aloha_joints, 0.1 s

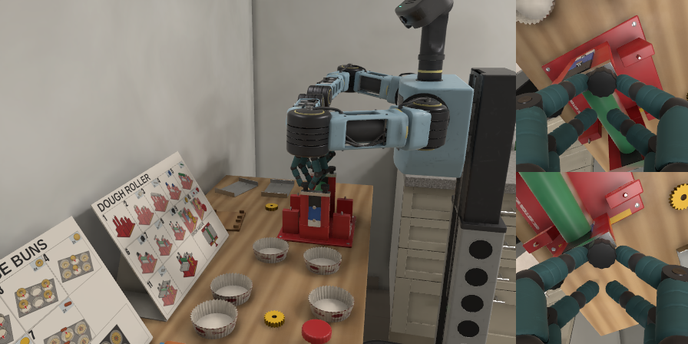R joints 98 41 -96 125 94 -86 110, 359 -98 182, 0 0 -100, 90 -44 0, 21, tips 18 -19 131, 19 19 131, -19 11 129, -19 -11 129. L joints 92 36 -90 123 92 -90 -120, 356 74 182, 0 0 -100, 90 -44 0, 21, tips 18 19 131, 19 -19 131, -19 -12 130, -19 13 129. Torso joints 706. Base. Camera 159 1257 612, 27 -91 -32, -96 -28 -2
[1.598, 0.636, -1.568, 2.147, 1.600, -1.576, -2.092, 0.19, 0.018, 0.019, 0.131, 0.019, -0.019, 0.131, -0.019, -0.012, 0.130, -0.019, 0.013, 0.129, 1.717, 0.718, -1.682, 2.184, 1.649, -1.498, 1.913, 0.19, 0.018, -0.019, 0.131, 0.019, 0.019, 0.131, -0.019, 0.011, 0.129, -0.019, -0.011, 0.129, 0.706, 0.000, 0.000, 0.000]

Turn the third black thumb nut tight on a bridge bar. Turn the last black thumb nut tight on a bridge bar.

[1.596, 0.632, -1.568, 2.137, 1.600, -1.576, -1.958, 0.23, 0.018, 0.022, 0.131, 0.019, -0.022, 0.131, -0.019, -0.016, 0.130, -0.019, 0.017, 0.129, 1.710, 0.719, -1.678, 2.177, 1.646, -1.501, 1.774, 0.23, 0.018, -0.022, 0.131, 0.019, 0.022, 0.131, -0.019, 0.014, 0.129, -0.019, -0.015, 0.129, 0.706, 0.000, 0.000, 0.000]
